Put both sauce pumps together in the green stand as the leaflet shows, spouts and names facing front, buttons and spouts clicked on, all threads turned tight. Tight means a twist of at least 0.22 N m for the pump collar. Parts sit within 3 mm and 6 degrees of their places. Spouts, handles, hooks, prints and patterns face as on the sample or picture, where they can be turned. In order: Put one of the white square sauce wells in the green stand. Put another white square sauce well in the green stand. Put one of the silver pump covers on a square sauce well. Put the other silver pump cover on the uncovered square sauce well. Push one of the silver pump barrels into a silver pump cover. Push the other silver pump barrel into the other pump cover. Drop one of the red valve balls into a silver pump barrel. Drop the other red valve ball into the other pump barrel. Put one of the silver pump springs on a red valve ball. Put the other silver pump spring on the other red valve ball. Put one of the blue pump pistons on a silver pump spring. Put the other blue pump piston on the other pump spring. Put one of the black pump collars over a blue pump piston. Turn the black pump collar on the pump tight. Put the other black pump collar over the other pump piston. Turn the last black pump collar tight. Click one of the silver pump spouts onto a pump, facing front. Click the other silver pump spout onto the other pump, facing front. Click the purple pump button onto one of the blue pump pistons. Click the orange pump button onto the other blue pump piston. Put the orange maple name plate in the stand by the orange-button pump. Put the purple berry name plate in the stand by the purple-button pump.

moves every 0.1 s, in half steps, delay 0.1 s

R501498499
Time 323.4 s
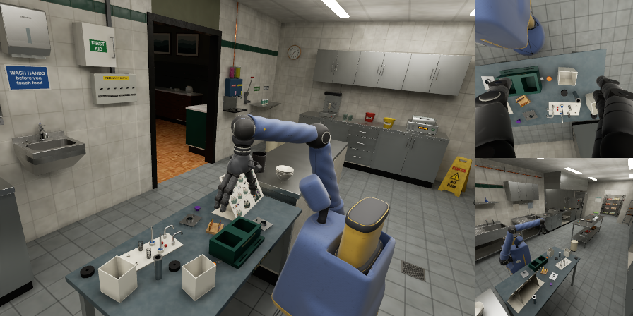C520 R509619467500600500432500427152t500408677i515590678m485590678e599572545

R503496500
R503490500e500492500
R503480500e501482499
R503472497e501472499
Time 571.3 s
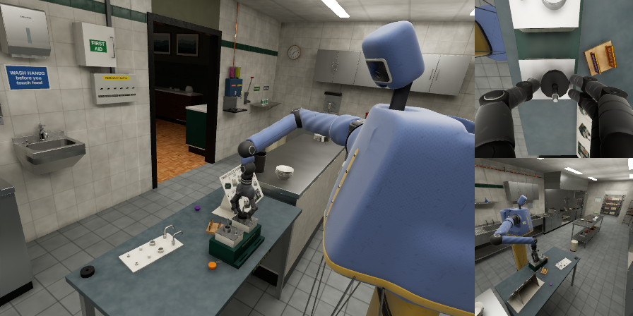C520 R523689557500600500420500560055t500462676i515539678m485539678e596566626

R503494497500478500500t500494501e506494503
R503494497500448500500t500494501
R503494497500424500500t500494500e507494504
R504496498500410500500
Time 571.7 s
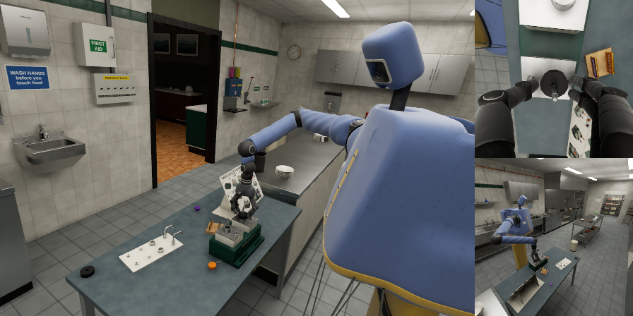C520 R523688557500600500411500545057t500460677i515539678m485539678e596565626

R504498498500402500500e506494503
R501496499501400501500t500502500
R499498499501402501500t500504500e501492501
R500500500500402500500
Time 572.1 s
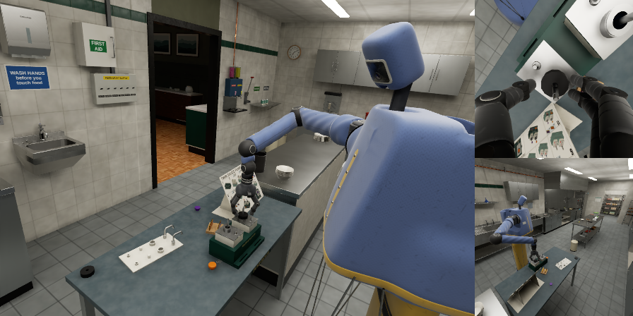C520 R523688557500600500402500479061t500455677i515539678m485539678e596563626

R500500500500402500500e499490499
R501502499500402500500t500501500
R500502497500402500500
R500502497500402500500
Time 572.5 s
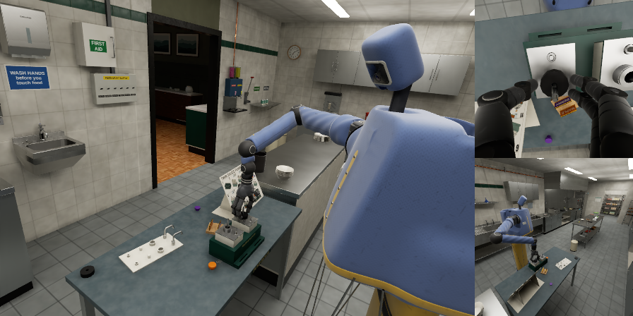C520 R523689558500600499440499420058t500459677i515539678m485539678e595561626

R500504497500402500500
R500504497500408500500e494494497
R500504497500418500500
R498500496501444501500
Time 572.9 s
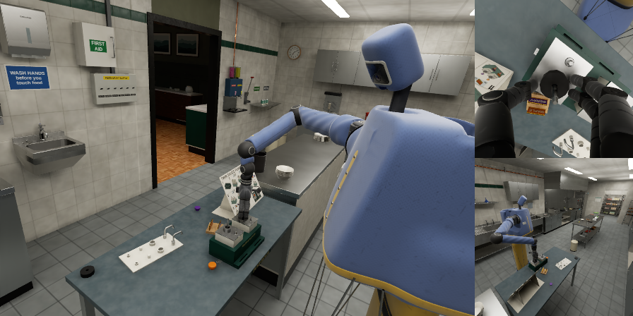C520 R523691558500600499506499400058t500459677i515539678m485539678e594561625

hold
R501496496500496500500
hold
R501498499t500502500i500498500m500498500
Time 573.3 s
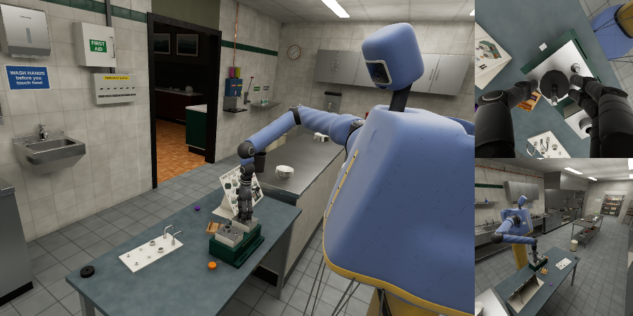C520 R522691558500600499530499405058t500459677i515539678m485539678e593561625

Rt500505500i500495500m500494500
Rt500505500
Rt500505500i500495500m500494500
Rt500502500i500499500m500498500
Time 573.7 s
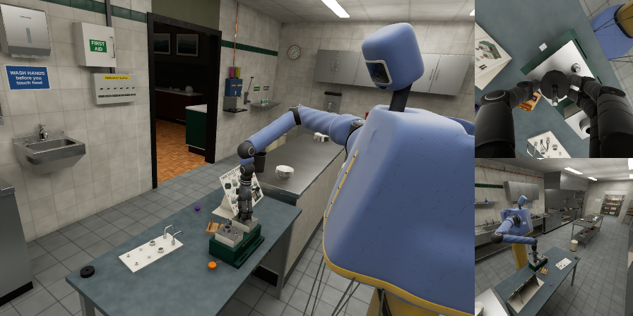C520 R522691558500600499530499405049t500463677i515535678m485535679e593561625

Rt500515496i500489498m500488497
Rt500527490i500480494m500479493
Rt500534487i500474492m500473491
hold
Rt500533487i500474491m500472491
hold
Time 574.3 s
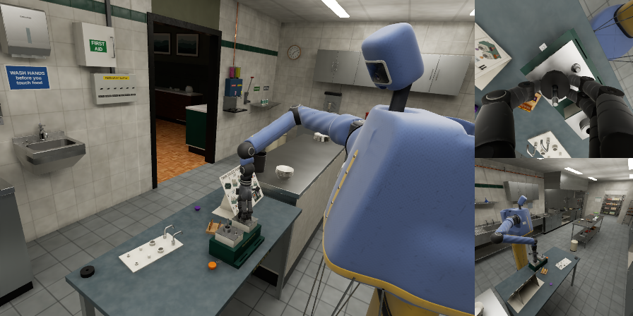C520 R522691558500600499530499405045t500466676i515533678m485533678e593561625

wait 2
R501494496501528501500
R503494497501566501500e507502501
R503496497500590500500
R503496497500596500500
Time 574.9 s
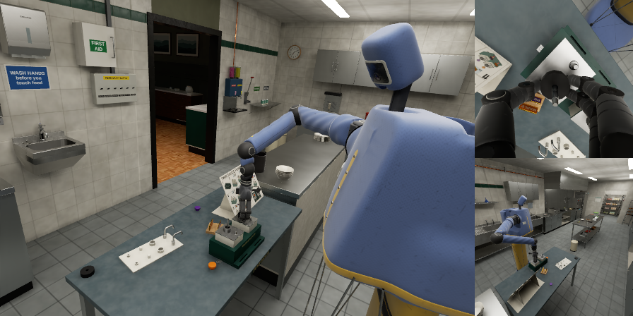C520 R522691558500600500508500400045t500466676i515533678m485533678e594561625

R503496497500598500500e510510501
R503496497500598500500
R503496497500596500500e507504501
R503494494500576500500
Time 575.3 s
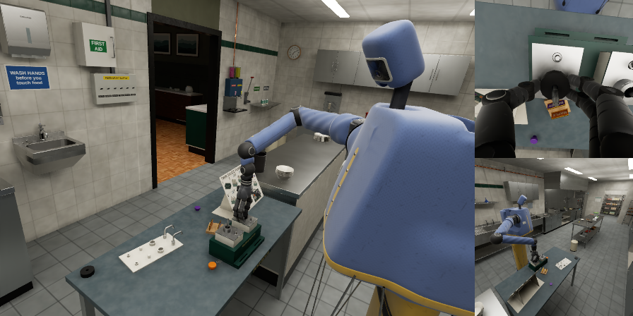C520 R523691558500600499442499419045t500466676i515533677m485533678e595563625

R501494496500550500500
R501496496500536500500
R501496496500534500500
R501494496500534500500
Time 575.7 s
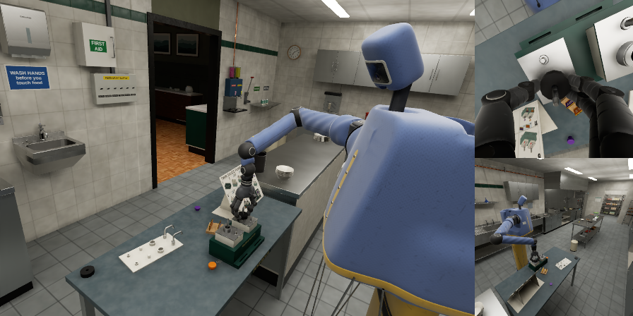C520 R523691558500600499413499451045t500466676i515533677m485533678e595564626

R501494496500534500500
R501494496500532500500
R501494496500532500500e503498500
R501496496500534500500
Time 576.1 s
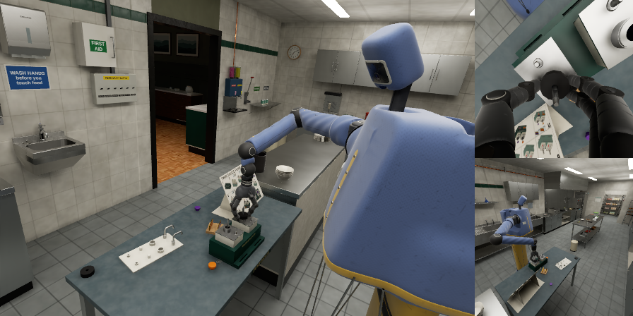C520 R523691558500600499403499474045t500466676i515533677m485533678e596565626

R501496496500534500500
R501494496500534500500
R501496496500534500500
R501496496500528500500
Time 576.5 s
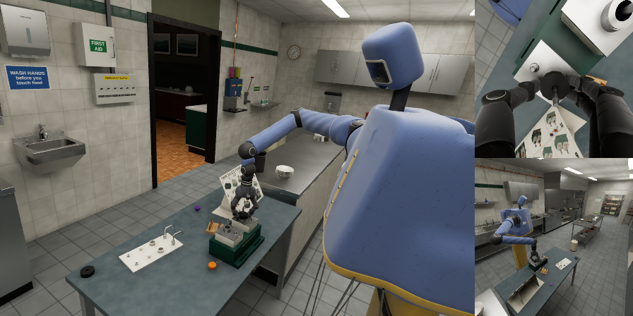C520 R523691558500600500400500497044t500466676i515532677m485534678e596565626

R501494496500520500500
R501496499500496500500
Ri500477493
hold
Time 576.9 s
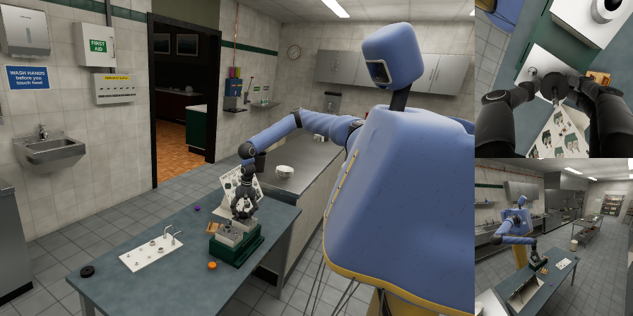C520 R523691557500600499400500506044t500466676i515531677m485534678e596566626

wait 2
Rt500524492i500483495m500480494
Rt500507498i500495499m500494499
Rt500499500i500501500m500501500
Rt500498500i500502500m500502500
R503498497t500497500i500503500m500503500
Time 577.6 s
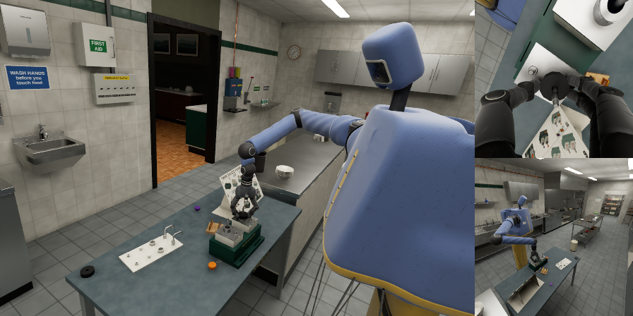C520 R523691557500600499400500505048t500464676i515533678m485536678e596566626

Rt500497500i500503500m500503500
Rt500497500i500503500m500503500
hold
Ri500502500m500501500
Rt500499500i500502500
hold
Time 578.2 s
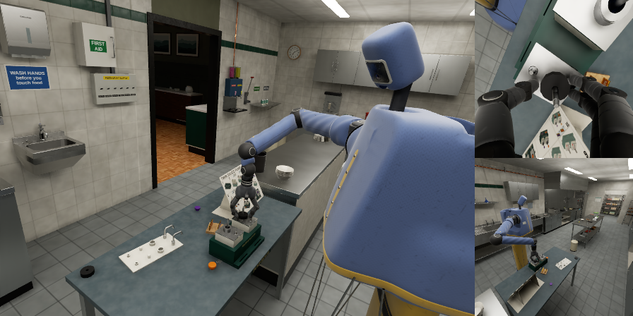C520 R523691557500600499400500505056t500460676i515538678m485539678e596566626

hold
R500480497
R500458497
R503434497
R503418497
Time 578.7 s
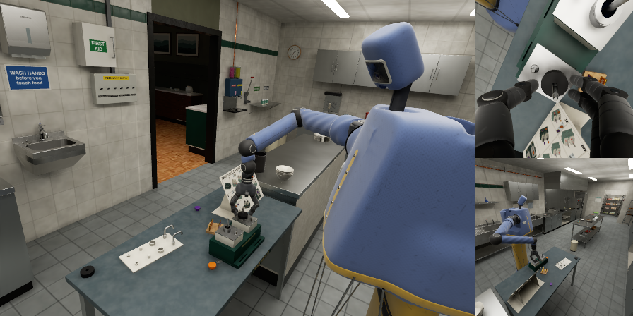C520 R523686558500600499400500505057t500460676i515539678m485539678e597564626

R500410497e514458505
R500414497
R500434497501500499500e507456501
R500456497e500456500
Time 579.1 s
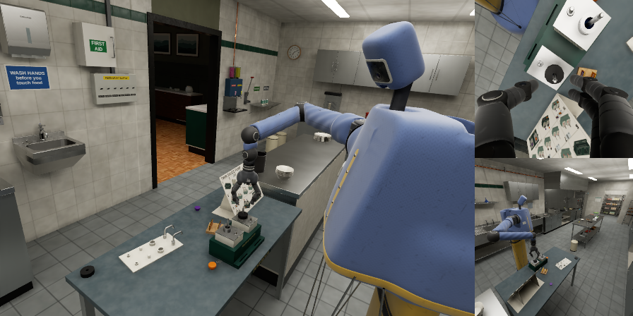C520 R523669557499600500400499505057t500460676i515539678m485539678e600556627

R500476497e497474497
Re504488501
hold
hold
